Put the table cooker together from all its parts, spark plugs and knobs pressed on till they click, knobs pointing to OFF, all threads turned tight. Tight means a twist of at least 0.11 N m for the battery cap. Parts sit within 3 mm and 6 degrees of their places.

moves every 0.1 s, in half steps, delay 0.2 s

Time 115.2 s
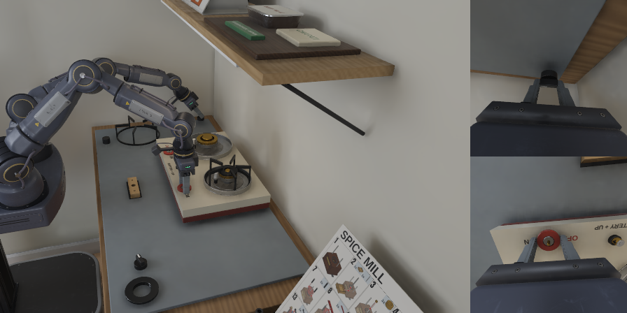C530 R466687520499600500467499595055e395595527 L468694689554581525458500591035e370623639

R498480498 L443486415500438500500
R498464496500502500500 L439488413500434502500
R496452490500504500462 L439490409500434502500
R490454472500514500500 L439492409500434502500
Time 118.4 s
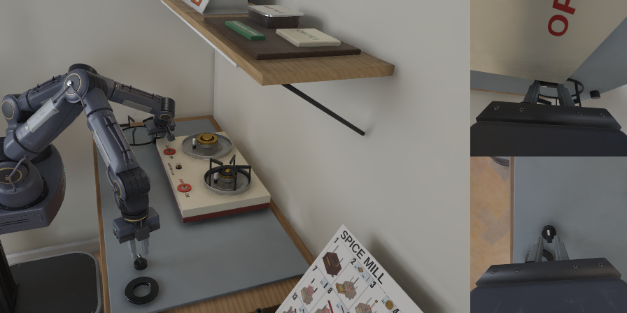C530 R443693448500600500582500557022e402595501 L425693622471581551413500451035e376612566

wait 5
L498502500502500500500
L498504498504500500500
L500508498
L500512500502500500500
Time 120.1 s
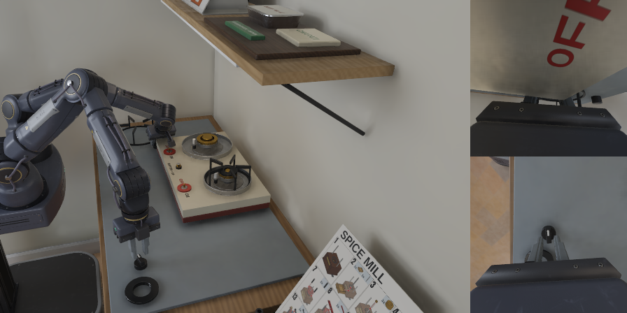C530 R443693448500600500582500557022e402595502 L426698622471580553413500451035e378615565

hold
hold
hold
L498500500500500500512
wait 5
L496494502
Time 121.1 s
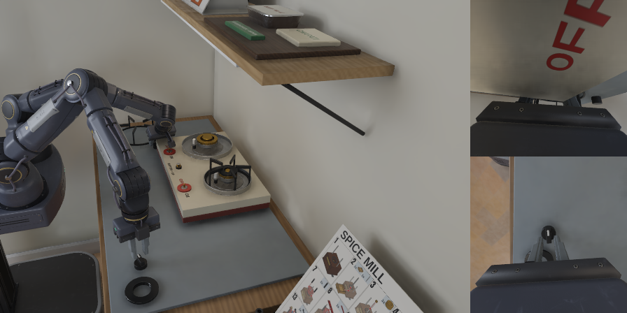C530 R443693448500600500582500557022e402595502 L426699622471580553413500451047e378616565

L496486502
L498472502498502500500
L498454502498504500500
L500444502494514498476
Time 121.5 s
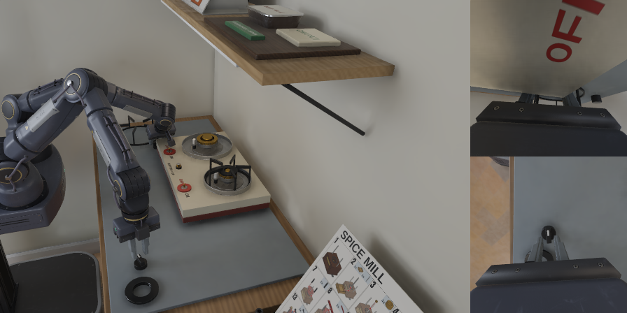C530 R443693448500600500582500557022e402595502 L426697622471580553413500452047e377615565

L502446502488532494500
L504452502482546492500
L504462500478556494500
L504476500474560498500
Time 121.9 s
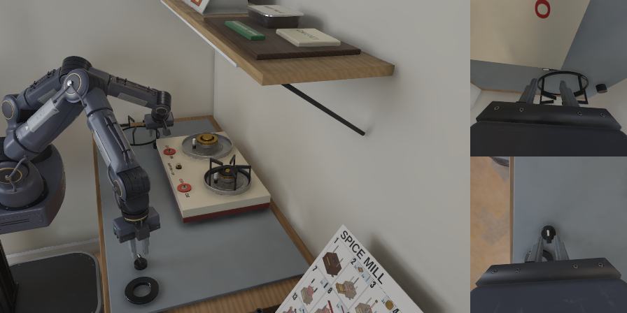C530 R443693448500600500582500557022e402595502 L426686622482584551406500467038e372605565

L504482500474564500500
L500486500474562502500
L498490498474562504500
L498494496474564508500
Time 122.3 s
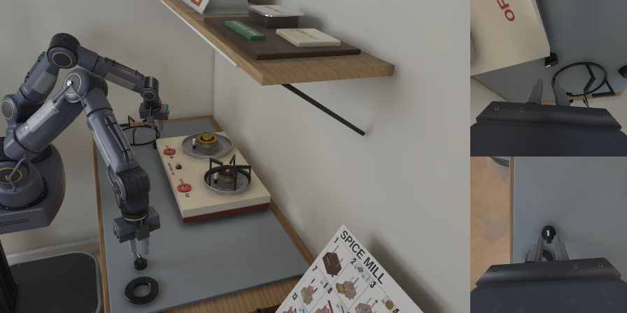C530 R443693448500600500582500557022e402595502 L427681622503592539400499510023e362590575

L498498496476564510500
L496502498476562514500
L494508500478560516500
L492520500482556516500
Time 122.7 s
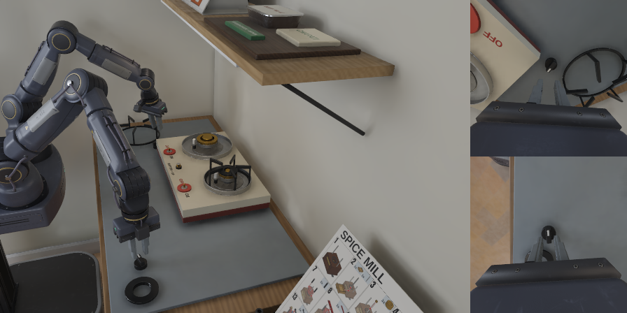C530 R443693448500600500582500557022e402595502 L427680621511598518415500553023e356582592

R498498500 L492532500486552514500
L494540498490538512500
L494544500494524510500
L496538500496514506500
